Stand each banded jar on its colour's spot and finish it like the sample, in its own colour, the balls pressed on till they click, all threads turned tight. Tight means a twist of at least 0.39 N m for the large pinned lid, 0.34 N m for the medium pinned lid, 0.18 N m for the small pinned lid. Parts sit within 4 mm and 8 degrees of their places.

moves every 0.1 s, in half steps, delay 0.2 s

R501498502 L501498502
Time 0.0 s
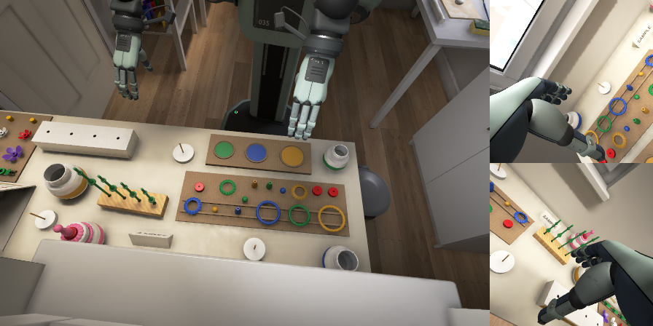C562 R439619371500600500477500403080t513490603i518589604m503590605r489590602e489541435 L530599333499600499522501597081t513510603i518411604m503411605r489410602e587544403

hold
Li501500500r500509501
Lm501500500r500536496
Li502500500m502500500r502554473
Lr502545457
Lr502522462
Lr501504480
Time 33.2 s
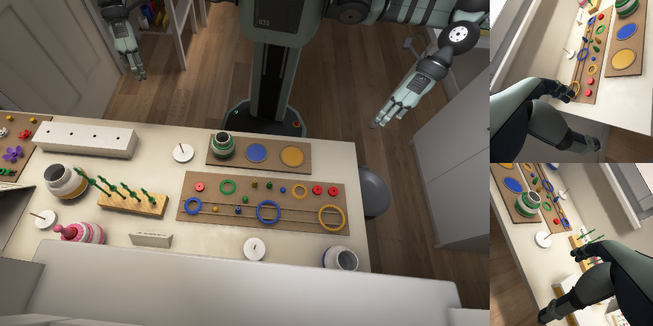C562 R429629397500600499531500405080t513489603i520589604m505590605r491533556e463540440 L599629358500600499568501573067t513501604i520421605m505420605r492466555e654602421

hold
hold
hold
B500500501
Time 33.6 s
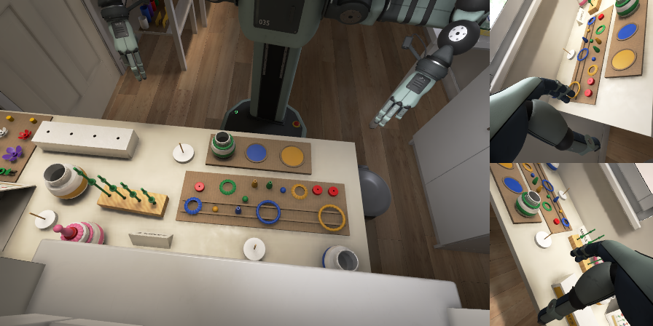C562 R429629397500600500531500405080t513489603i520589604m505590605r491533556e463540440 L599629358500600499568501573067t513501604i520421605m505420605r492466555e654601421

B501496508
B504490522
B506483537
B508477549
B511472559
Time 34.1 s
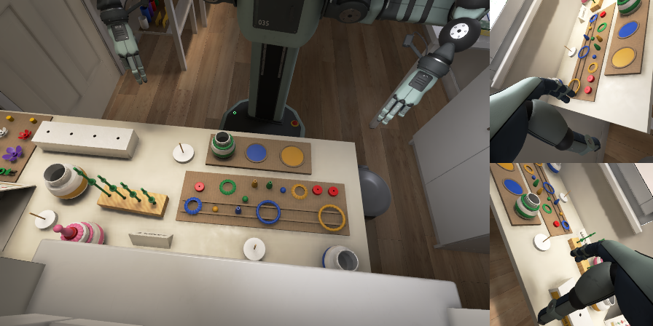C562 R430629392500600499535499406080t513489603i520589604m505590605r491533556e462540438 L601629361499600499565501576067t513501604i520421605m505420605r492466555e653601425

B512469566
B513468570
B513469569
B512471564
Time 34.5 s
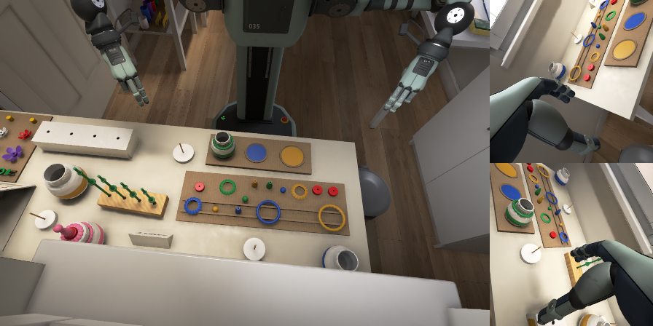C562 R433629371500600500552500415080t513489603i520589604m505590605r491533556e456540423 L607629373500600499549501587067t513501604i520421605m505420605r492466555e647601444

B510474556
B508479546
B505485532
B502492517
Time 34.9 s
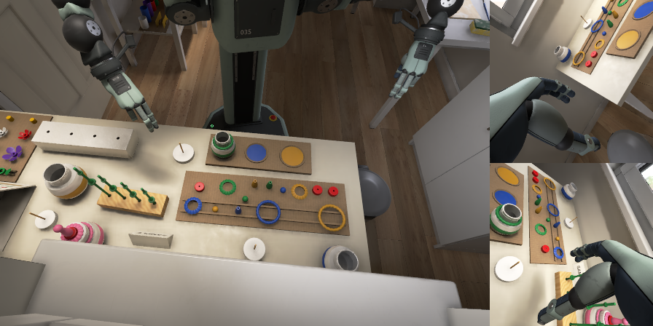C562 R441629351500600500567500426080t513489603i520589604m505590605r491533556e454540406 L612629385500600499532501595067t513501604i520421605m505420605r492466555e637601464

hold
hold
hold
hold
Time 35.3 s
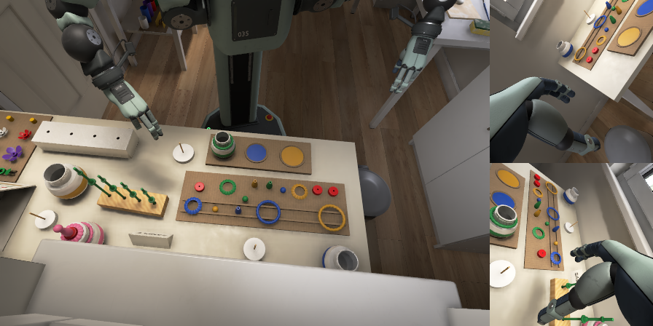C562 R443629347500600500571500429080t513489603i520589604m505590605r491533556e454540400 L612629389500600499528501596067t513501604i520421605m505420605r492466555e633602470

hold
hold
hold
hold
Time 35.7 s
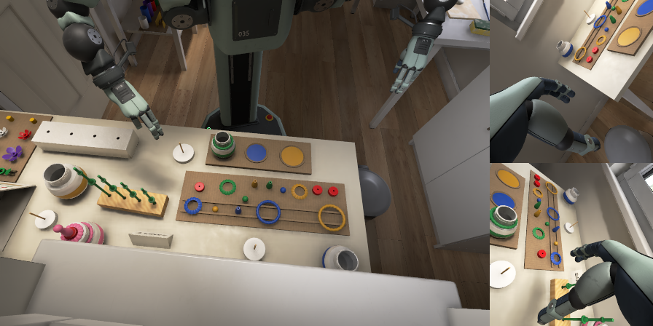C562 R443629347500600500571500429080t513489603i520589604m505590605r491533556e454540400 L612629389500600499528501596067t513501604i520421605m505420605r492466555e633601470

R496494469500504500500t500503501i500494501m500497500
R491488435500508500500t500505501i500492501m500495500
R485486415500516500500m500495500
R478486408500522500500t500504501m500495500
R469484410500524500500t500505501i500498500m500498500
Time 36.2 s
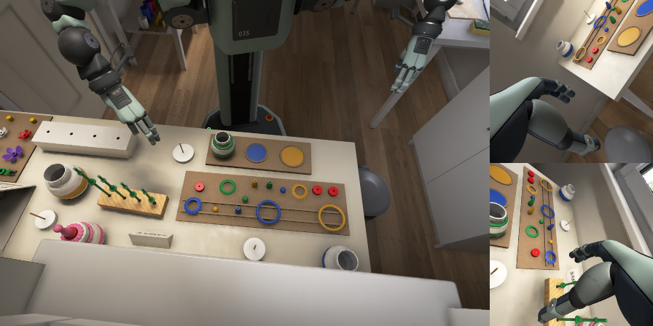C562 R443628340500600500568500427080t513492604i520584605m505587605r491533556e453541398 L613629389500600499528501596067t513501604i520421605m505420605r492466555e633601470

R462482415498526500500t500519502i500491501m500492500r500501498
R452484417498526500500t500502500i500501500m500498500r500501500
R445488421498524500500t500511501i500495501m500493500r500500499
R435492428498526500500t500492498i500505499m500502500r500500501
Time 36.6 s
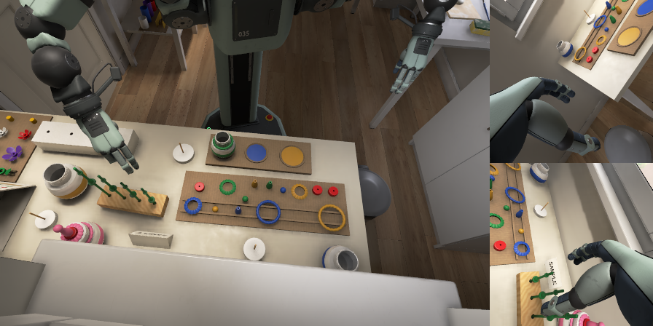C562 R437624319500600500554500416068t513500606i520578606m505582605r491534555e448546391 L613629389500600499528501596067t513501604i520421605m505420605r492466555e633602470

R428498434500526502500
R422504443500524502500
R414510452498526500500
R411520464498526500500t500499500
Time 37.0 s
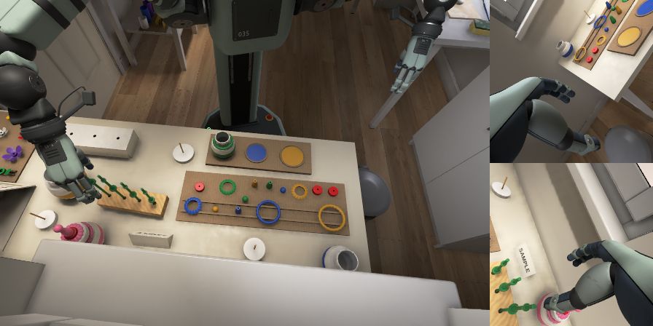C562 R423622302500600500537500407066t513501605i520579605m505580605r491534555e438555383 L612629389500600499528501596067t513501604i520421605m505420605r492466555e633602470

R411528474498524502500
R412536482498524502500
R414542491500524500500
R414548499500526500500
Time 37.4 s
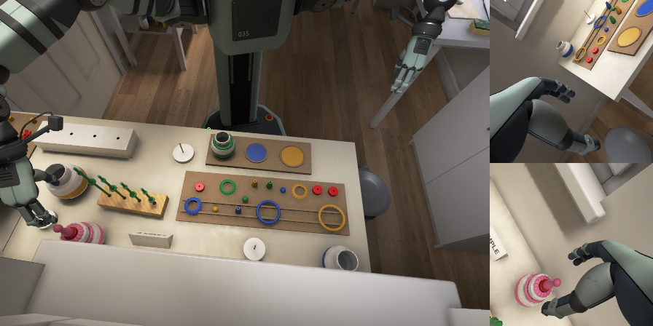C562 R403627293500600499518499402071t513498604i520581605m505581605r491534556e426567378 L612629389500600499528501596067t513501604i520421605m505420605r492466555e633602470

R417554506498526502500
R424560513498524502500
R429564518500524500500
R432566521500524500500
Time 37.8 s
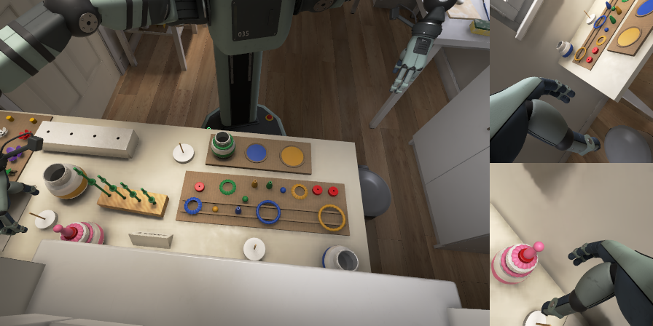C562 R384638292500600499499499400071t513498604i520581605m505581605r491534556e417579377 L612629389500600499528501596067t513501604i520421605m505420605r492466555e633602470

R436564522498522502500
R447558522498514502500
R459548520500506500500
R479528514
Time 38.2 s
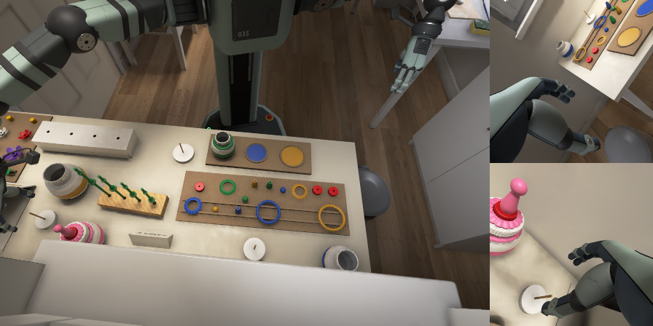C562 R369652296500600499481499402071t513498604i520581605m505581605r491534556e411589377 L612629389500600499528501596067t513501604i520421605m505420605r492466555e633602470

hold
hold
hold
hold
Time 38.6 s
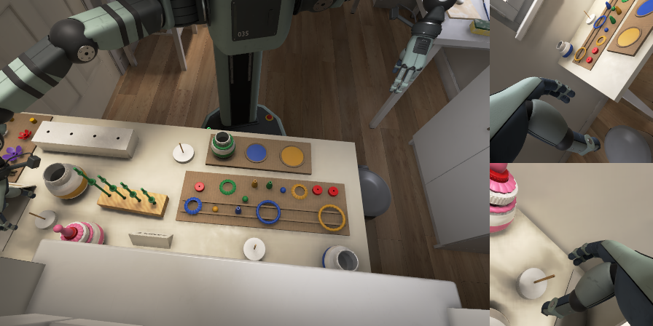C562 R363660298500600499478499402071t513498604i520581605m505581605r491534556e408596379 L612629389500600499528501596067t513501604i520421605m505420605r492466555e633602470

hold
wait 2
R504496503
hold
R502498502
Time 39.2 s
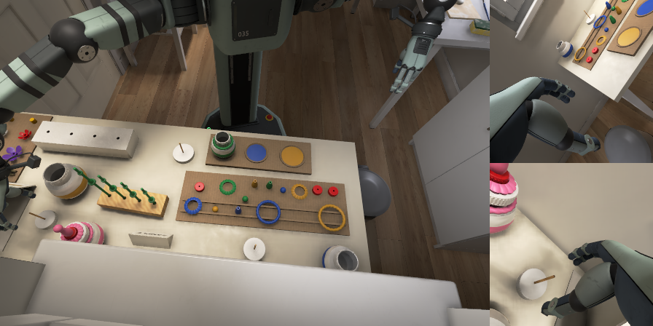C562 R363659298500600499478499402071t513498604i520581605m505581605r491534556e408596379 L612629389500600499528501596067t513501604i520421605m505420605r492466555e633602470

hold
R504510503
R508530502498500502500
R510546502
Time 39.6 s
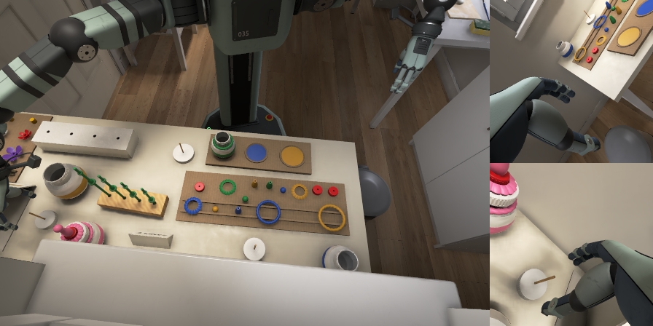C562 R363659298500600499478499402071t513498604i520581605m505581605r491534556e408596378 L612629389500600499528501596067t513501604i520421605m505420605r492466555e633602470

R505554503
R502556502
R502550502
R502538502
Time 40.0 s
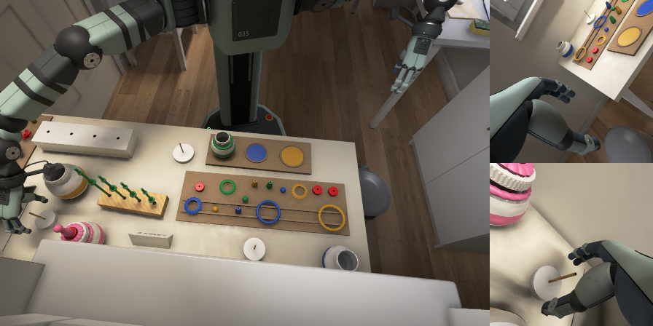C562 R365670298500600498478498402071t513498604i520581605m505581605r491534556e409599377 L612629389500600499528501596067t513501604i520421605m505420605r492466555e633602470

R502528502
R502516502
hold
hold
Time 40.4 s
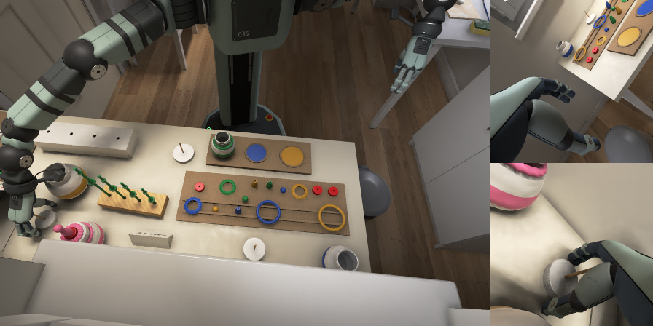C562 R365679298500600498478498403071t513498604i520581605m505581605r491534556e408608377 L612629389500600499528501596067t513501604i520421605m505420605r492466555e633602470

Rt500502500i500497500m500498500
Rt500505500i500494500m500495500
Rt500505500i500494500
Rt500505500i500494500m500495500
Rt500505500i500494500m500495500
Rt500505500i500494500m500495500
